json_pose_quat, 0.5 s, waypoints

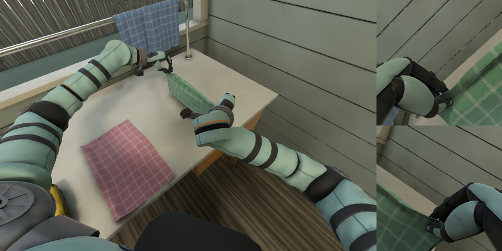R 497 38 986, 50 13 -86, 82 -40 41, 0, tips 13 34 104, 17 46 106, 3 47 104. L 657 285 985, 28 -32 -90, -75 52 -42, 0, tips 15 -33 103, 18 -45 105, 3 -44 105. Base. Head 17 46. Camera 135 26 1359, 57 21 -80, 29 -96 -4
{"right": {"position": [0.497, 0.038, 0.986], "rotation": [0.087, 0.797, 0.542, 0.253], "gripper": 0.000, "thumb": [0.013, 0.034, 0.104], "index": [0.017, 0.046, 0.106], "middle": [0.003, 0.047, 0.104]}, "left": {"position": [0.657, 0.285, 0.985], "rotation": [0.056, -0.442, 0.870, -0.211], "gripper": 0.000, "thumb": [0.015, -0.033, 0.103], "index": [0.018, -0.045, 0.105], "middle": [0.003, -0.044, 0.105]}, "base": [0.000, 0.000, 0.000], "head": [0.301, 0.800]}

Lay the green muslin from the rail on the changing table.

{"right": {"position": [0.399, 0.102, 0.892], "rotation": [0.051, 0.808, 0.539, 0.231], "thumb": [0.015, 0.047, 0.098], "index": [0.017, 0.034, 0.101], "middle": [0.003, 0.044, 0.103]}, "left": {"position": [0.559, 0.349, 0.891], "rotation": [0.031, -0.451, 0.876, -0.170], "thumb": [0.014, -0.046, 0.098], "index": [0.017, -0.035, 0.101], "middle": [0.004, -0.040, 0.102]}, "base": [0.000, 0.000, -0.001], "head": [0.299, 0.799]}
